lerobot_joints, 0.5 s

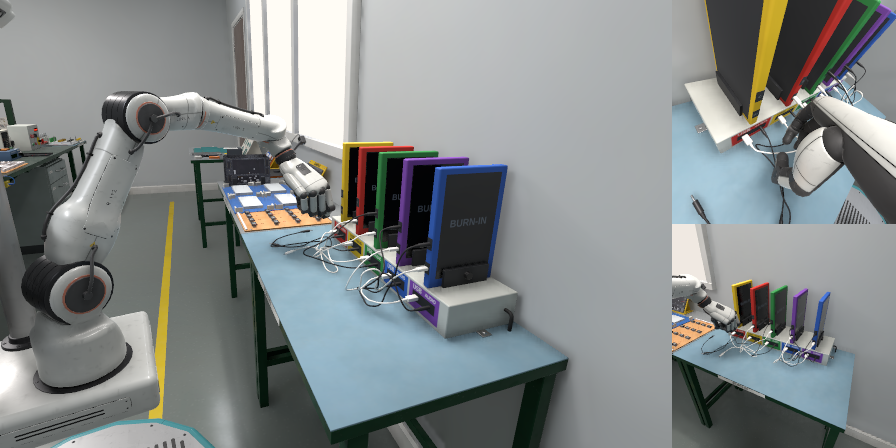R joints -29 24 78 -59 87 85, 688 219 108, 16 18 -97, 38 -92 -10, 6, tips 24 47 155, 25 87 157, 9 61 106, -14 57 94, -30 55 85. Torso joints 272. Base. Camera 187 -812 452, 47 83 -30, 88 -48 2
{"j1.pos": -29.2, "j2.pos": 24.0, "j3.pos": 78.2, "j4.pos": -59.4, "j5.pos": 87.0, "j6.pos": 84.8, "grip.pos": 5, "thumb_x.pos": 23.9, "thumb_y.pos": 46.8, "thumb_z.pos": 154.7, "index_x.pos": 25.3, "index_y.pos": 87.4, "index_z.pos": 156.7, "middle_x.pos": 8.8, "middle_y.pos": 61.3, "middle_z.pos": 105.7, "ring_x.pos": -13.8, "ring_y.pos": 56.8, "ring_z.pos": 94.2, "little_x.pos": -29.9, "little_y.pos": 55.5, "little_z.pos": 84.8, "t1.pos": 271.9, "forward.pos": 0.0, "left.pos": 0.0, "turn_left.pos": 0.0}

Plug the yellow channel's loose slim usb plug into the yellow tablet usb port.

{"j1.pos": -26.6, "j2.pos": 16.4, "j3.pos": 88.7, "j4.pos": -50.4, "j5.pos": 70.9, "j6.pos": 70.1, "grip.pos": 5, "thumb_x.pos": 24.0, "thumb_y.pos": 47.0, "thumb_z.pos": 154.7, "index_x.pos": 25.1, "index_y.pos": 86.6, "index_z.pos": 157.4, "middle_x.pos": 8.4, "middle_y.pos": 61.6, "middle_z.pos": 105.1, "ring_x.pos": -13.8, "ring_y.pos": 57.0, "ring_z.pos": 94.3, "little_x.pos": -30.1, "little_y.pos": 55.9, "little_z.pos": 84.3, "t1.pos": 271.9, "forward.pos": 0.0, "left.pos": 0.0, "turn_left.pos": 0.0}
